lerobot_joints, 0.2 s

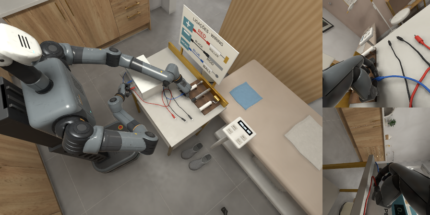R joints 52 33 -108 112 -37 -54 53, 368 120 833, 72 10 -69, 5 98 20, 0, tips 18 39 107, 24 49 108, 6 45 63, -14 43 56. L joints 61 11 -62 52 64 -40 -18, 687 -85 830, 13 2 -99, -46 89 -4, 0, tips 15 -35 107, 25 -54 110, 6 -45 63, -14 -43 56. Torso joints 681. Base. Camera 292 -487 1827, 19 35 -92, 88 -47 0
{"right_j1.pos": 51.6, "right_j2.pos": 32.9, "right_j3.pos": -108.4, "right_j4.pos": 112.1, "right_j5.pos": -37.0, "right_j6.pos": -53.6, "right_j7.pos": 52.9, "right_grip.pos": 0, "right_thumb_x.pos": 17.9, "right_thumb_y.pos": 38.9, "right_thumb_z.pos": 106.6, "right_index_x.pos": 24.2, "right_index_y.pos": 49.5, "right_index_z.pos": 107.8, "right_middle_x.pos": 5.6, "right_middle_y.pos": 45.2, "right_middle_z.pos": 63.4, "right_ring_x.pos": -13.6, "right_ring_y.pos": 43.0, "right_ring_z.pos": 56.2, "left_j1.pos": 61.0, "left_j2.pos": 11.2, "left_j3.pos": -62.4, "left_j4.pos": 52.0, "left_j5.pos": 64.4, "left_j6.pos": -40.4, "left_j7.pos": -18.2, "left_grip.pos": 0, "left_thumb_x.pos": 14.7, "left_thumb_y.pos": -35.4, "left_thumb_z.pos": 107.0, "left_index_x.pos": 24.5, "left_index_y.pos": -53.9, "left_index_z.pos": 109.7, "left_middle_x.pos": 5.6, "left_middle_y.pos": -45.2, "left_middle_z.pos": 63.5, "left_ring_x.pos": -13.6, "left_ring_y.pos": -42.7, "left_ring_z.pos": 56.0, "t1.pos": 680.7, "forward.pos": 0.0, "left.pos": 0.0, "turn_left.pos": 0.0}

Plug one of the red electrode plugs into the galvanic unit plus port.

{"right_j1.pos": 52.1, "right_j2.pos": 33.2, "right_j3.pos": -107.7, "right_j4.pos": 111.1, "right_j5.pos": -36.4, "right_j6.pos": -52.2, "right_j7.pos": 53.2, "right_grip.pos": 0, "right_thumb_x.pos": 18.5, "right_thumb_y.pos": 46.7, "right_thumb_z.pos": 103.5, "right_index_x.pos": 23.3, "right_index_y.pos": 42.6, "right_index_z.pos": 104.1, "right_middle_x.pos": 5.6, "right_middle_y.pos": 45.2, "right_middle_z.pos": 63.3, "right_ring_x.pos": -13.4, "right_ring_y.pos": 43.1, "right_ring_z.pos": 56.2, "left_j1.pos": 61.5, "left_j2.pos": 10.4, "left_j3.pos": -62.2, "left_j4.pos": 50.2, "left_j5.pos": 65.6, "left_j6.pos": -40.2, "left_j7.pos": -19.7, "left_grip.pos": 0, "left_thumb_x.pos": 19.9, "left_thumb_y.pos": -54.1, "left_thumb_z.pos": 97.1, "left_index_x.pos": 22.6, "left_index_y.pos": -36.4, "left_index_z.pos": 96.8, "left_middle_x.pos": 5.6, "left_middle_y.pos": -45.2, "left_middle_z.pos": 63.6, "left_ring_x.pos": -13.6, "left_ring_y.pos": -42.6, "left_ring_z.pos": 56.0, "t1.pos": 680.6, "forward.pos": 0.0, "left.pos": 0.0, "turn_left.pos": 0.0}
